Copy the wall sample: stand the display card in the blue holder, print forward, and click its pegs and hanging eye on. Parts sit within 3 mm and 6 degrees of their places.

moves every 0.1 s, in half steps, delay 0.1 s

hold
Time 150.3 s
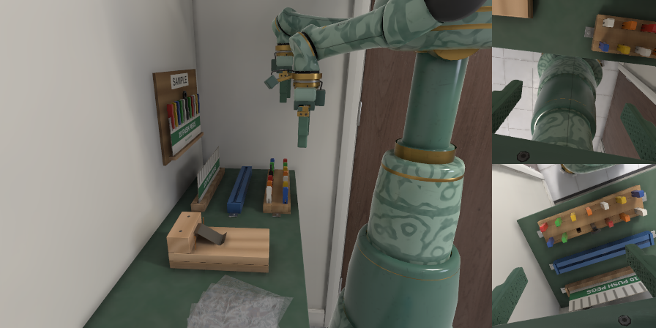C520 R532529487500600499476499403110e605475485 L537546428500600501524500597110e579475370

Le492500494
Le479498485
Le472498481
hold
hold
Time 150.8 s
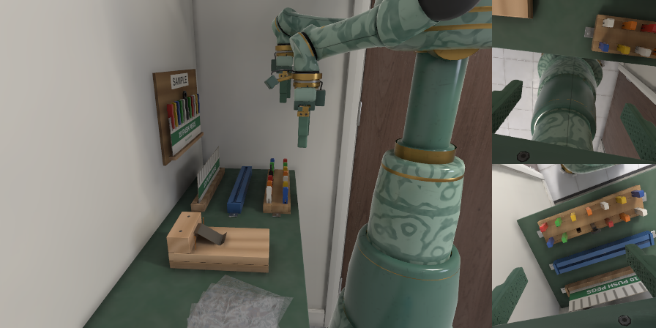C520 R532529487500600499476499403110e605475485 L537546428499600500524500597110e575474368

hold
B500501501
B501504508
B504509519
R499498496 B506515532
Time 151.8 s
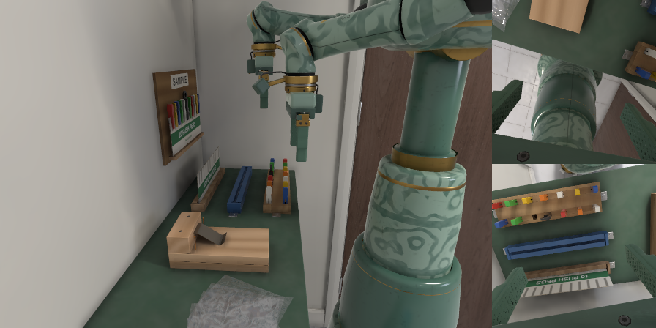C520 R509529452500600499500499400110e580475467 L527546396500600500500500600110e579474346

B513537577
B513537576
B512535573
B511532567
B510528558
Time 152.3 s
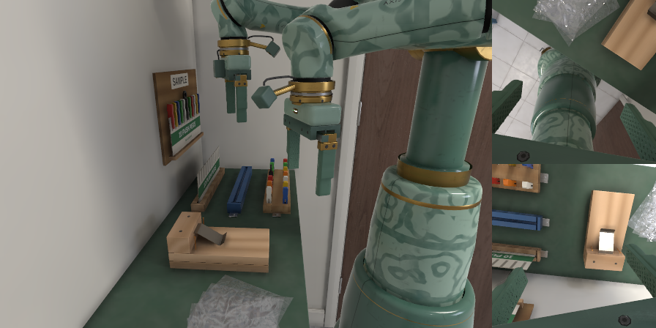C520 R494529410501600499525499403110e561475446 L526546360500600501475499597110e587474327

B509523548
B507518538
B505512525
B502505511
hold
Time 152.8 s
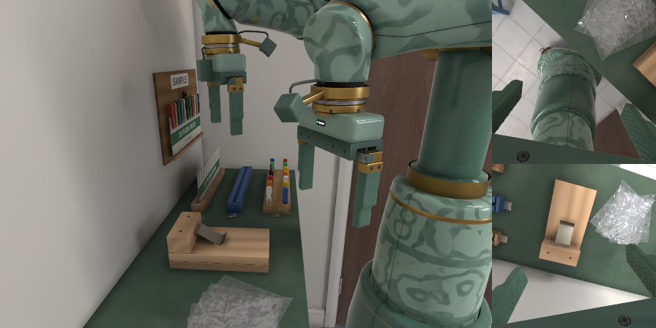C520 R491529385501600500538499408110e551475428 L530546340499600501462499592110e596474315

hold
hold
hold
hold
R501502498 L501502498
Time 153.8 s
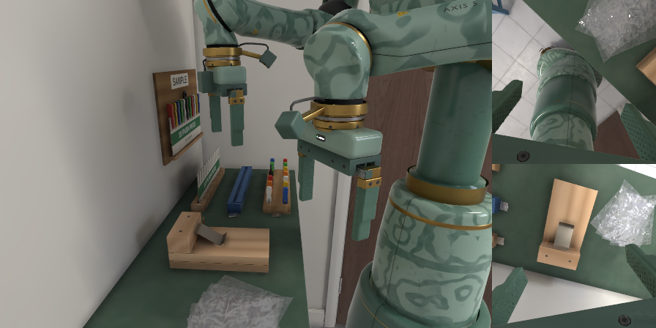C520 R491537386501600499538499408110e551482428 L530554341499600500462500592110e596481315

R500548500e499542502 L500548500e497542501
R500542500e500542500 L500542500e500542500
R500540500e500542500 L500540500e500542500
R503540499e500542500 L500540500e500542500
R501540498e500542500 L500540500e500542500
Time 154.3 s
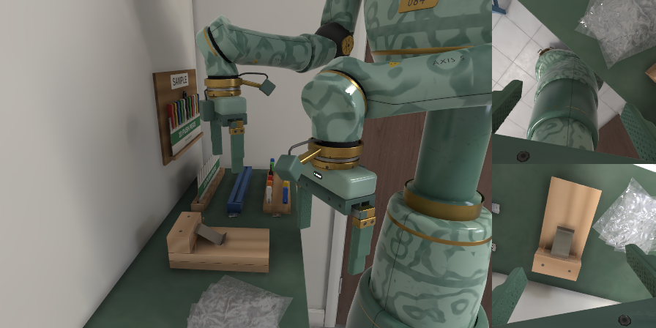C520 R491549386501600499538499408110e551493428 L530566341499600500462500592110e595492315

R500544500e500542500 L500544500e500542500
R500542500e500542500 L502542501e500542500
R502540501e500542500 L500540500e500542500
R502538501e500542500 L500538500e501542498
R500540500e500542500 L500540500e500542500
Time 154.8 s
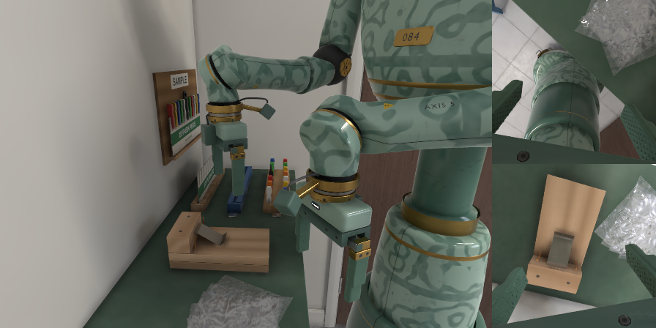C520 R491560386501600499538499408110e551504428 L530577341499600500462500592110e595504315

R500538500e501542498 L500538500e502542501
R500530500e501542496 L502530501e504542500
R500516500e501530496 L502518501e504530500
hold
L500500500
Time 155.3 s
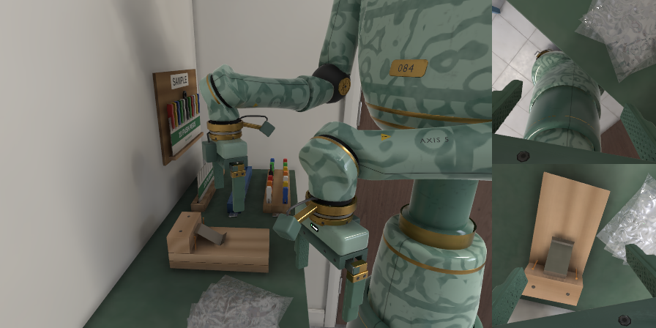C520 R491566386501600499538499408110e551512427 L530584341499600500462499592110e596512315

hold
hold
hold
R497502518500494500460
R495502541500488500460
R491504567500480500460
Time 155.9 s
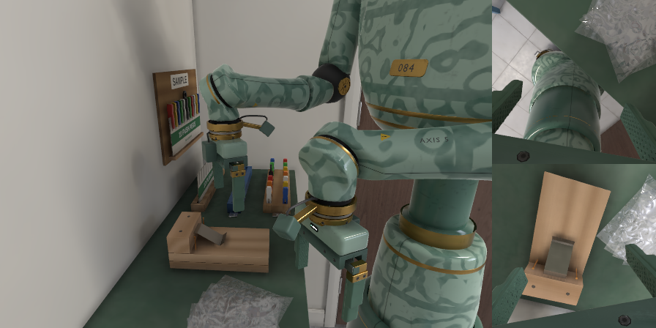C520 R491567387500600499540499408108e551512428 L530584341499600500462499592110e596512315

R486506587502472501460
R483506601502468501460
R484506603500468500487
R482504602500468500500
R482506602500468500500
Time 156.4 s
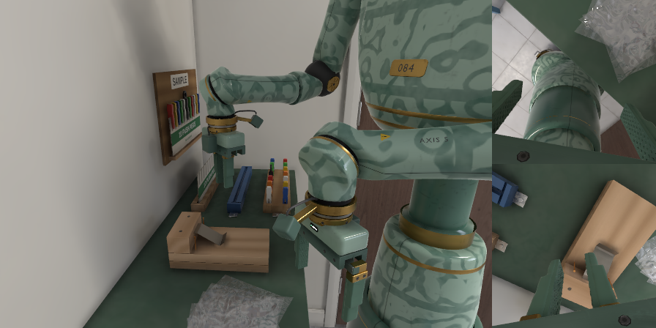C520 R487568410500600500561500421026e550510447 L530584341499600500462500592110e596512315

R484506603502468501500
R484504603502468501500
R484504603500468500500
R482504602499468502500
R481506604501468503500
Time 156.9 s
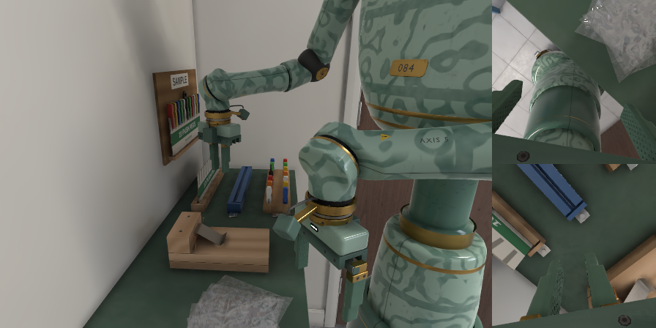C520 R482570437499600500582501442026e548501466 L530584341499600500462500592110e596512315

R481506604502466501500e495470541
R481504604502466501500e493472534
R483504601502468501500e490472531
R485504601502468501500e488474525
R484504597502470501500
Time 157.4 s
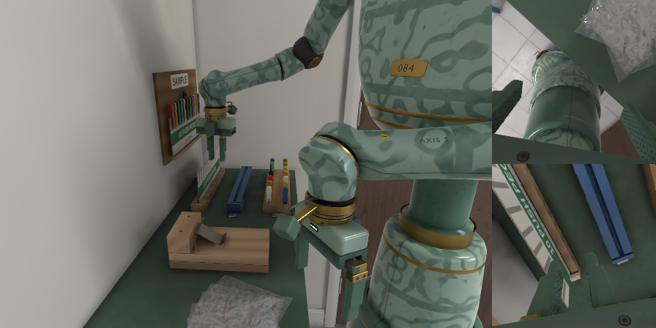C520 R477571465498600500595502469026e546493477 L530584341499600500462499592110e596512315

R488502575501476503500
R491500552501484503500
R496500526500492500500
hold
R500500500
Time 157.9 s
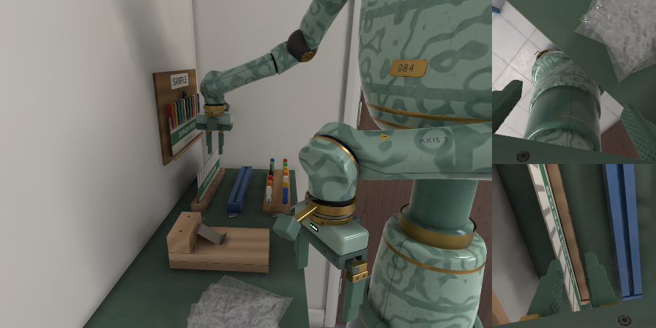C520 R475572483497600500599503488026e543489480 L530584341499600500462500592110e596512315

hold
R498500499
R485504501
R471512502
R473528503
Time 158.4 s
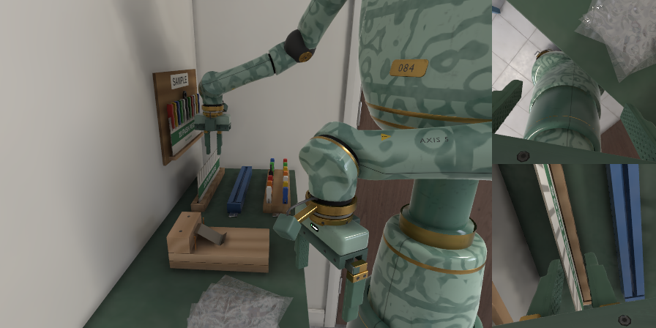C520 R471574483497600500599503488026e539490478 L530584341499600500462500592110e596512315

R484540502502502501500
R493542502
R498534499
R500520500
hold
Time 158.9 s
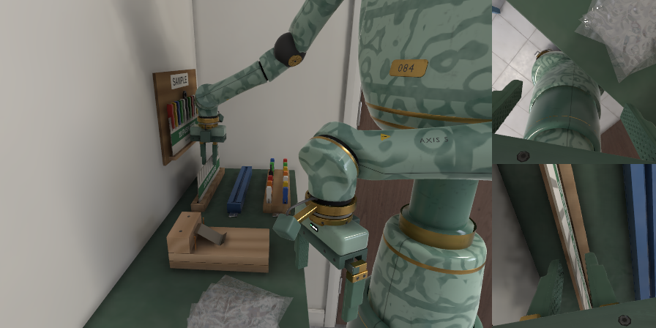C520 R469583483497600500599503487026e533492471 L530584341499600500462500592110e596512315

hold
R502498501500500500500
hold
R500500500500500500474
R500500500
hold
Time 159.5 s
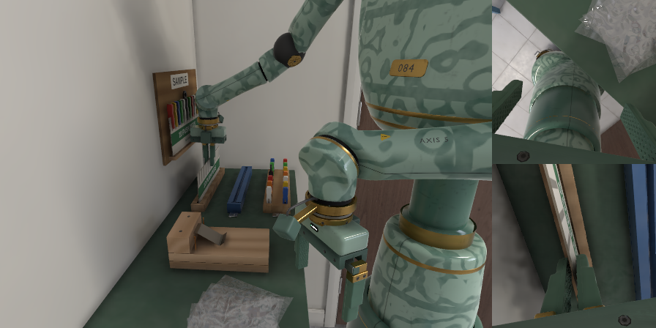C520 R469583483497600500599503487002e533492471 L530584341499600500462500592110e596512315

hold
R500496500
R501480498
R503460499
R513440499
R529432496499500497500
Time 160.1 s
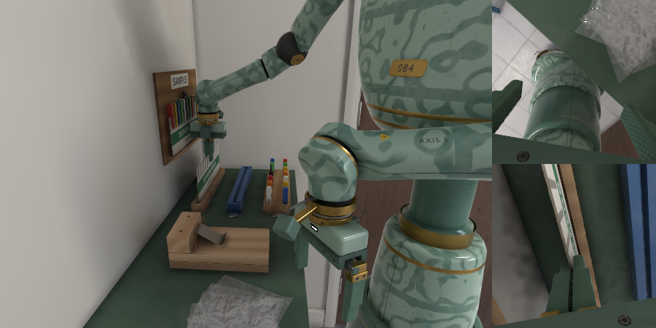C520 R469577483497600500599503487001e535491474 L530584341499600500462500592110e596512315

R561452491
R590480488497500497500
R604500486e588488534
R599512489499500497500e580494520
R567524492499500497500
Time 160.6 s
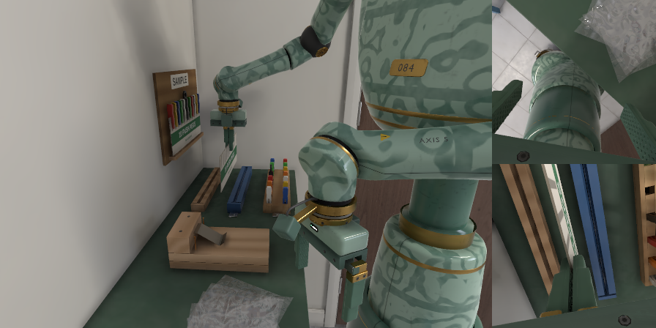C520 R489569481499600500599501487001e554486486 L530584341499600500462500592110e596512315

R534534494
R510524497
hold
hold
R502498501
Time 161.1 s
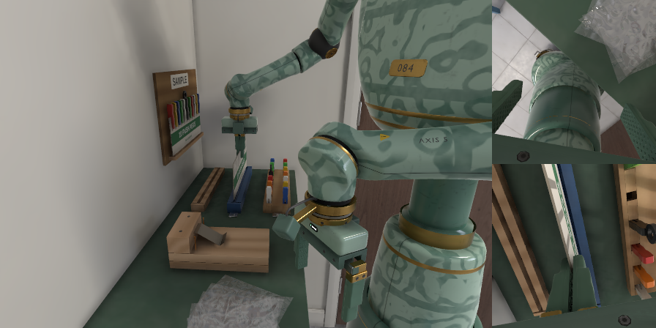C520 R496575480500600500599500487001e561487486 L530584341499600500462500592110e596512315

hold
hold
R499510502501500498500
R499520502
R502526501
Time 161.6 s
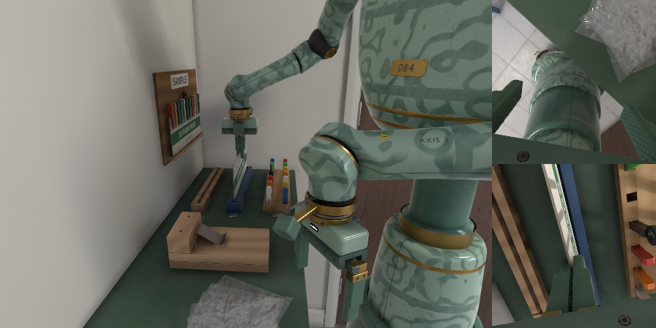C520 R496576481500600500599500487001e560487486 L530584341499600500462500592110e596512315

R502526501
R500526500502500501500
R501524498
hold
R500504500
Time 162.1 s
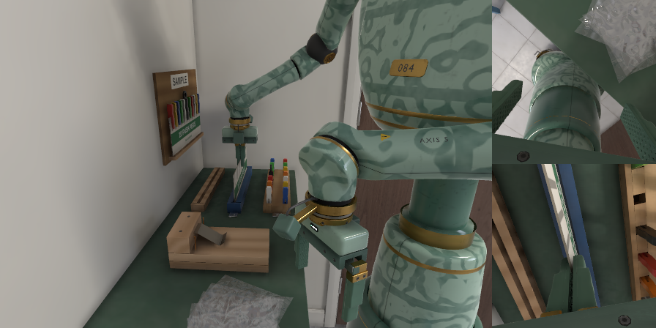C520 R496583480500600500599500487001e558491482 L530584341499600500462500592110e596512315

hold
hold
R500502500500500500535
hold
hold
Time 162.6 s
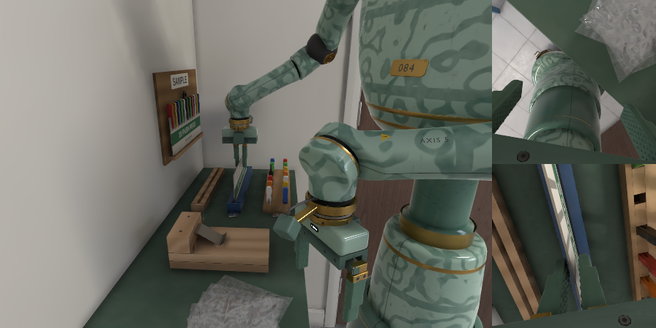C520 R496583480501600500599499487036e558491482 L530584341499600500462500592110e596512315

hold
R502496501
R502480501502500501500
R502460501504500500500
R511434494509500499500e523472528
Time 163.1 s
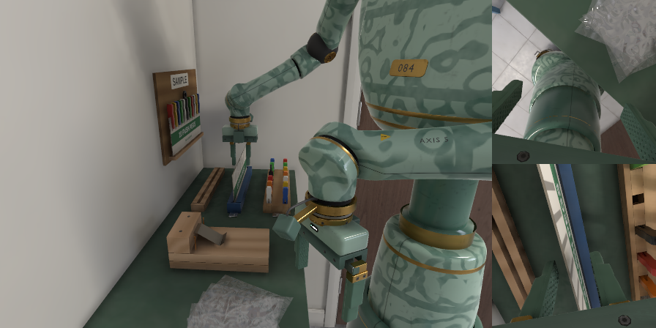C520 R496580481500600501599500487036e559490483 L530584341499600500462500592110e596512315

R530424484511500498500
R556444466511500498500
R579478451511500498500
R587506447512500496500
R583524451512500496500e551518479
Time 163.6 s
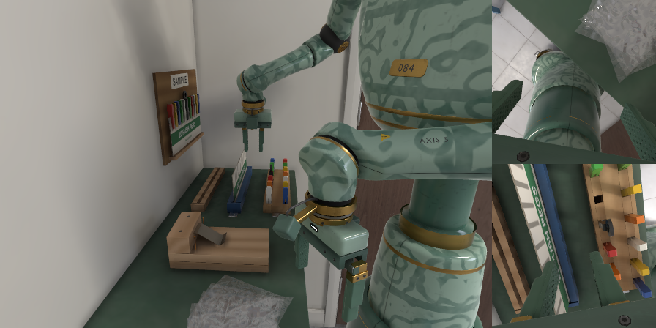C520 R511568472502599513599500487036e571484489 L530584341499600500462500592110e596512315

R558550466511500498500e534532468
R532572482510500497500e511540461
R512580496509500499500e492544459
R504578501509500499500
R500562500
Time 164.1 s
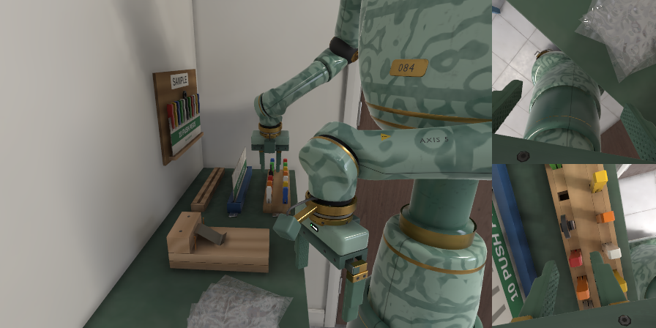C520 R520584467503597522599500487036e575492481 L530584341499600500462500592110e596512315

R501542498
R502520501502498501500
hold
hold
hold
R500500500500502500464
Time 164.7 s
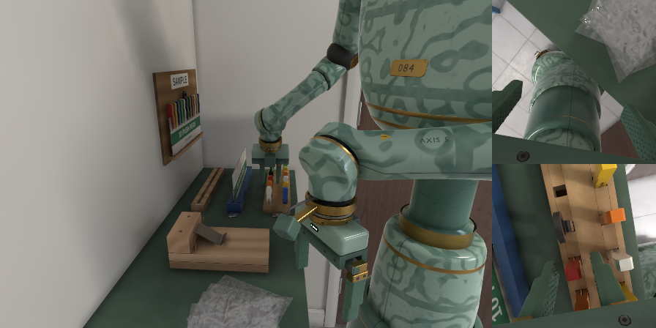C520 R520592467503597524599500488036e572496476 L530584341499600500462500592110e596512315

hold
hold
hold
R500488500
R500470500
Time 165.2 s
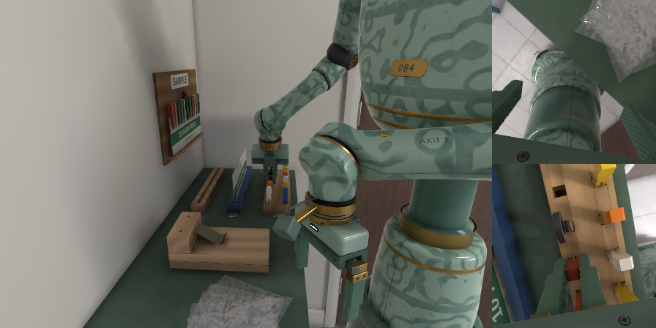C520 R520592467504597524599500487014e572496476 L530584341499600500462500592110e596512315

R500444500
R501418498
R498400495
R492396488
R477408472
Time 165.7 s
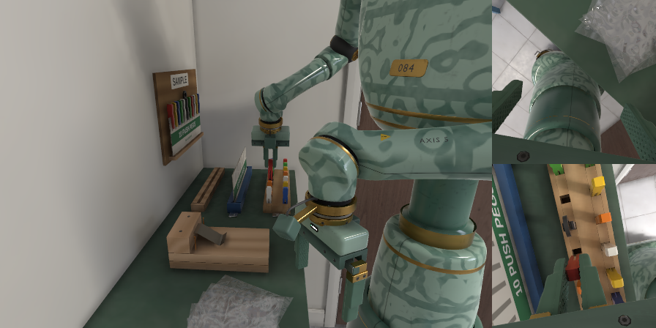C520 R519575467503597524599500487014e576490483 L530584341499600500462500592110e596512315

R457430449e468516490
R440454432e446540468
R430476426e432548455
R424496436e427544451
R421510459e430534454
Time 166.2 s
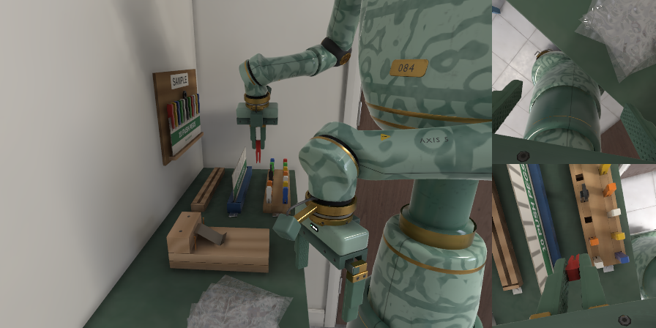C520 R508559453504597524599500487014e566494479 L530584341499600500462500592110e596512315

R428518481e443522465
R444518496e458510475
R463512503
R484506502
R498502499499500502500
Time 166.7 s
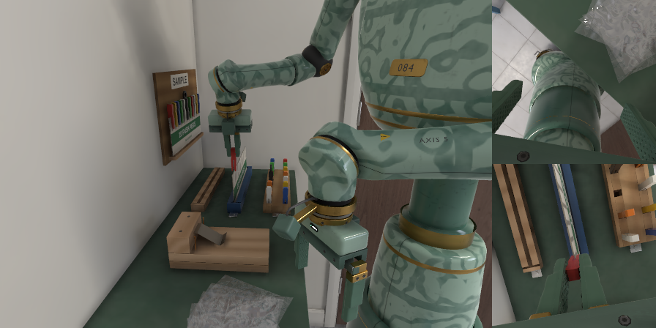C520 R491563448504597524599499487014e551499470 L530584341499600500462500592110e596512315

hold
R502498501
R502506501
R506520502
R506530500
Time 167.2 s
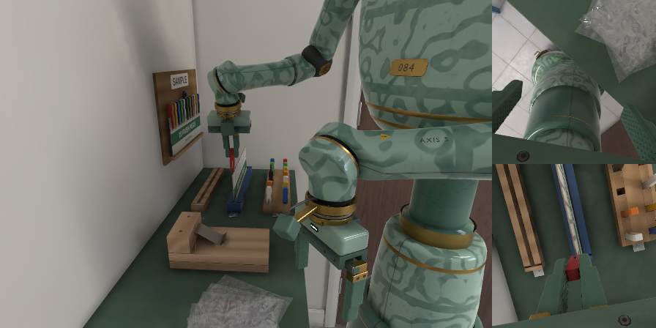C520 R491564448503597524599500487014e552500470 L530584341499600500462500592110e596512315

R506534500499500502500
R504526500
R504516500
hold
hold
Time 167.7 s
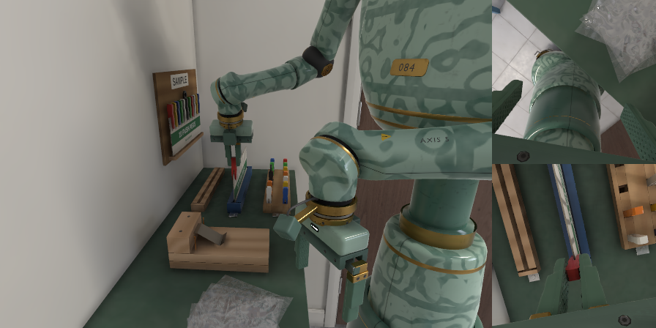C520 R492570448503597524599500487014e552500469 L530584341499600500462499592110e596512315

R503518499
R503528499
R504532500
R502522501
R502506501
R502500501
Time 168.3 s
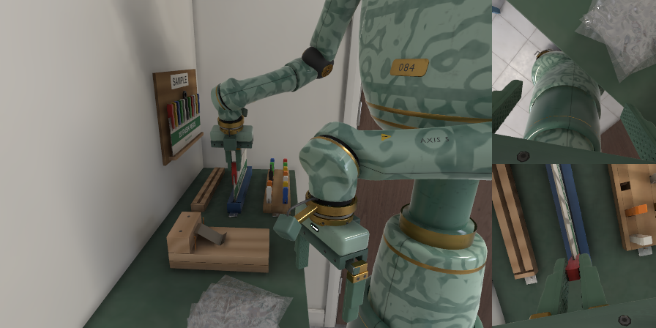C520 R492573448503597524599500487014e552501468 L530584341499600500462499592110e596512315

R500498500
hold
hold
hold
hold
R500498500500500500523
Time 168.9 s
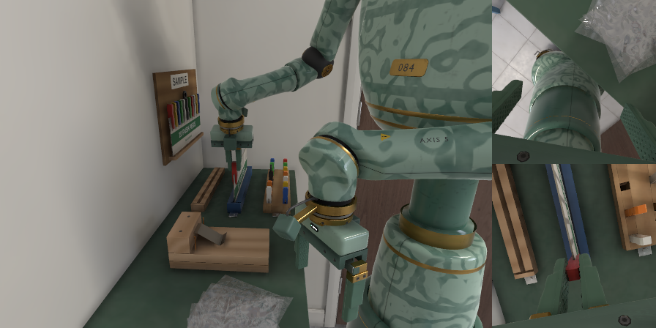C520 R492573448503597523599500487014e552501469 L530584341499600500462500592110e596512315

hold
hold
hold
R502496501
R502480501
R502458501
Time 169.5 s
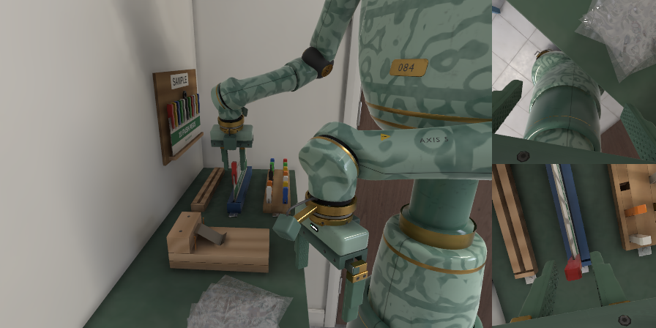C520 R492573448503597523599500487037e552500469 L530584341499600500462500592110e596512315

R513432501
R530422505e526486527
R562456511e551486530
R592500516e573482532
R606524519e584476532
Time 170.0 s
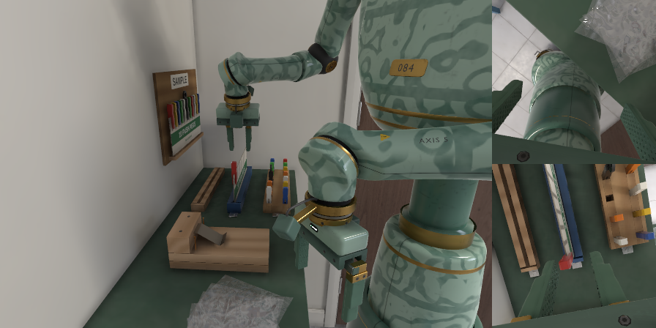C520 R499559449502597523599501487037e559497475 L530584341499600500462500592110e596512315

R608532520e584470528
R602540518e576470520
R589550515e562476511
R562566511e537494497
R538580506
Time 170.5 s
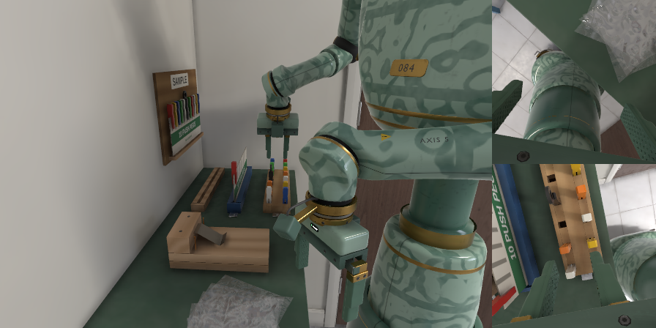C520 R525568454502597524599501487037e579490481 L530584341499600500462500592110e596512315

R516586502
R502580501
R500564500
R500546500
R500522500
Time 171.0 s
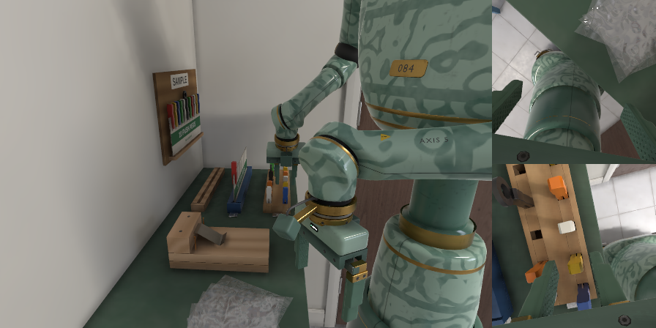C520 R530590455503597524599500487037e578496475 L530584341499600500462500592110e596512315

R501506498
hold
hold
R500500500500500500464
hold
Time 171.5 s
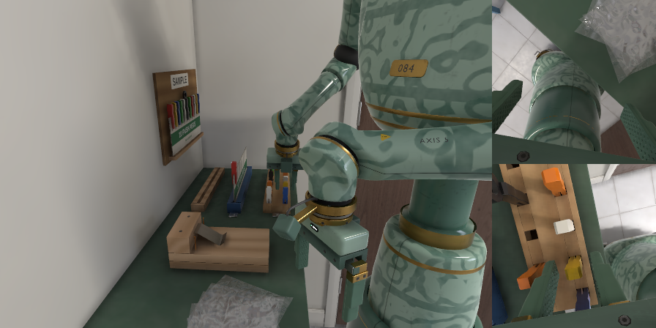C520 R530592455503597524599500487022e578496475 L530584341499600500462500592110e596512315

hold
hold
R500496500
R500480500
R500458500
R502428501
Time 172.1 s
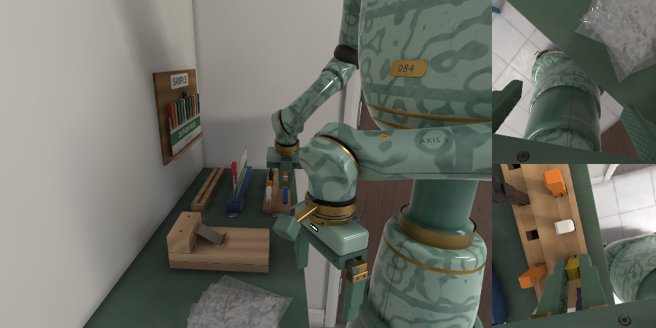C520 R530589455503597524599500487013e579495477 L530584341499600500462500592110e596512315

R500404500
R490396498501500498500e512472526
R475400499e497482518
R446420496e469500508
R419444494e442518495
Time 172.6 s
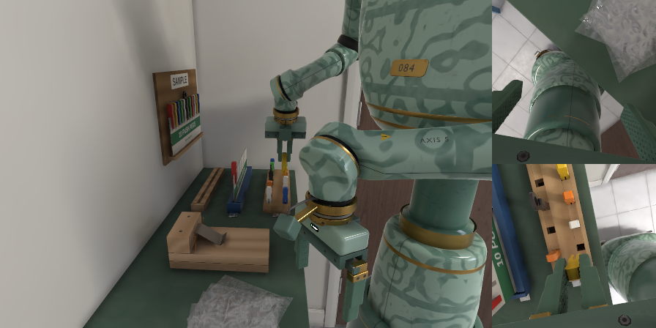C520 R528567455503597524599500487013e581489482 L530584341499600500462500592110e596512315

R400468494e422528485
R394486496e416530479
R401504501e424524475
R411514502e433518474
R430518503e448514478
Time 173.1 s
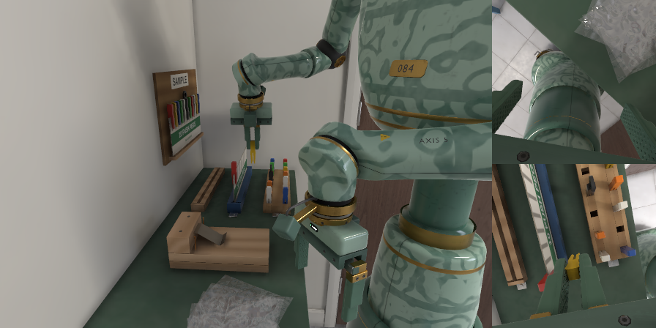C520 R501560454504597524599499487013e558496477 L530584341499600500462500592110e596512315

R452516503e466510483
R476510501
hold
hold
R502500501
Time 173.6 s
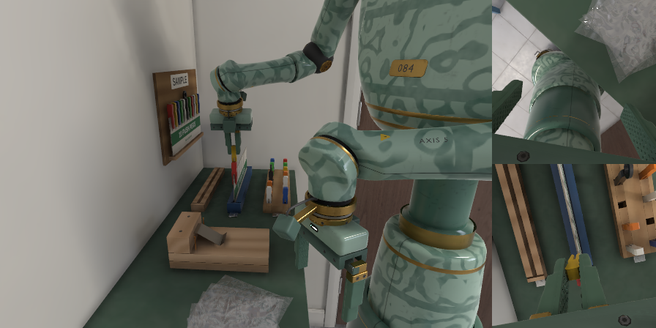C520 R492563454503597524599500487013e553497474 L530584341499600500462500592110e596512315

hold
R504508501
R506516502
R506522500
R503526499
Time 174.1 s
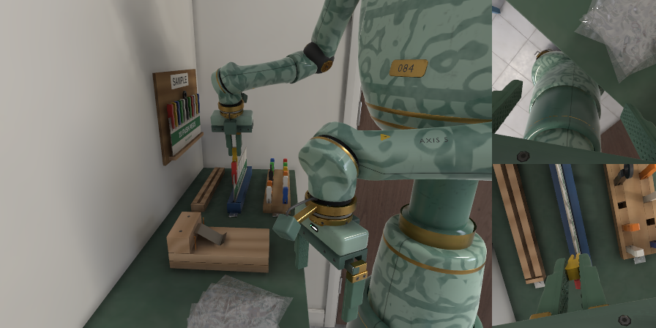C520 R492565454503597524599500487013e554497474 L530584341499600500462500592110e596512315

R500526500
R500522500
hold
R500506500
hold
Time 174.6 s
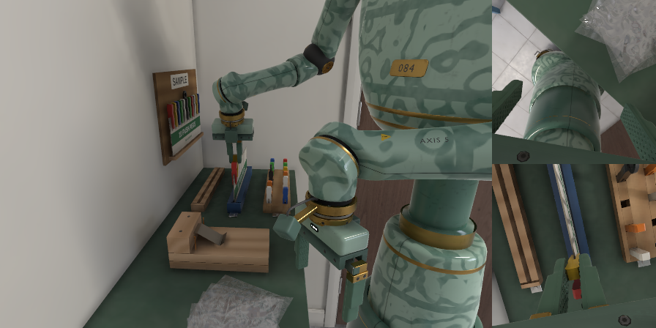C520 R493570454503597524599500487013e554498473 L530584341499600500462499592110e596512315

hold
R503518499
R503528499
R504530500
R502520501
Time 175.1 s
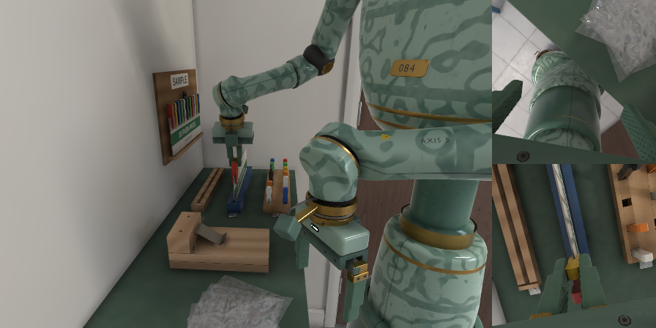C520 R493573454503597524599500487013e553499472 L530584341499600500462499592110e596512315

R502506501
R503500499
R502498501
hold
hold
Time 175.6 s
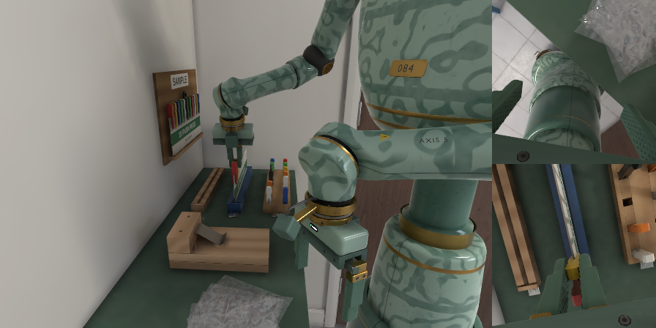C520 R493573454503597524599500487013e553499472 L530584341499600500462500592110e596512315

hold
hold
R500500500500500500523
hold
hold
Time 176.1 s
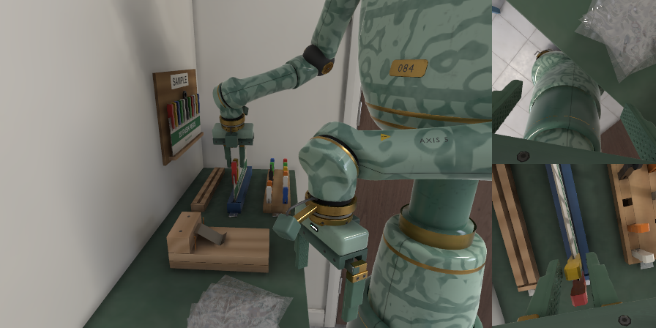C520 R493573454503597524599500487036e553499472 L530584341499600500462500592110e596512315

hold
R501496498
R501478498
R502458501
R511432500
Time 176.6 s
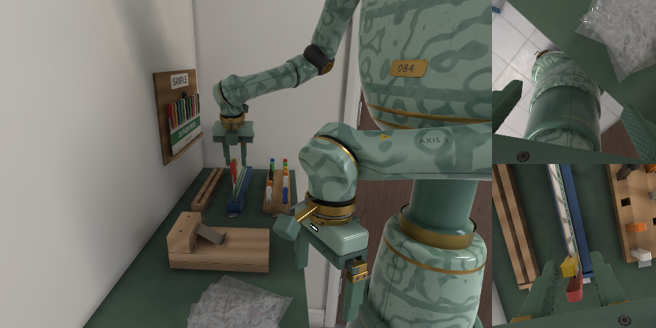C520 R493570454503597524599500487036e554498472 L530584341499600500462500592110e596512315

R526420493e523484524
R558454484e545492517
R589498474e563498509
R604524469e573498505
R604532469e573496500
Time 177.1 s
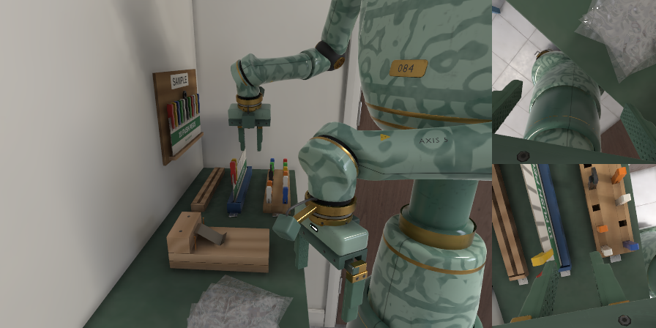C520 R507560450503597524599500487036e563496477 L530584341499600500462500592110e596512315

R596542473e564498495
R582552476
R558566482
R534580489
R514584497
